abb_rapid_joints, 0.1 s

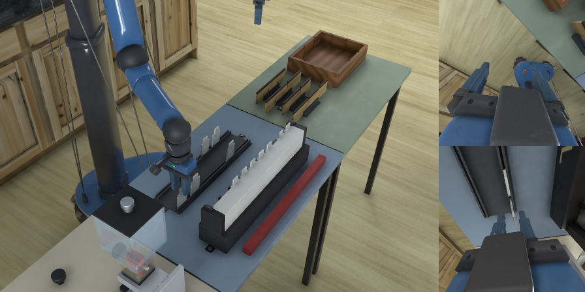R joints 55 10 75 0 -85 -116, 320 -552 92, 0 0 -100, 87 -49 0, 32. L joints 23 17 86 0 -103 -23, 501 395 202, 0 0 -100, 0 -100 0, 94. Torso joints 845. Base. Camera 552 -1627 1202, -8 75 -65, 99 11 0
T_ROB_R: MoveAbsJ [54.6,10.1,75.2,0.2,-85.3,-115.6], vmax, fine, tool0;
T_ROB_R: g_MoveTo 31.8;
T_ROB_L: MoveAbsJ [23.1,16.7,85.9,0.0,-102.6,-23.1], vmax, fine, tool0;
T_ROB_L: g_MoveTo 94.0;
Set_torso [845.0];
Set_base [0.0,0.0,0.0];

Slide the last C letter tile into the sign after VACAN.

T_ROB_R: g_MoveTo 0.0;
Set_base [0.0,0.1,0.0];
